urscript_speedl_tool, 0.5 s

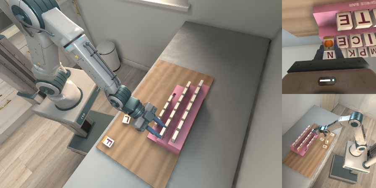R 14 600 212, 65 65 -40, 53 -1 85, 35. Base. Camera 718, -9 83 55, 99 11 0

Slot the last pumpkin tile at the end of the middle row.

speedl(in_tool([0.009, 0.000, 0.009, 0.00, 0.00, 0.00]), a=5)
rq_move(195)
set_base([0.000, 0.000, 0.000])
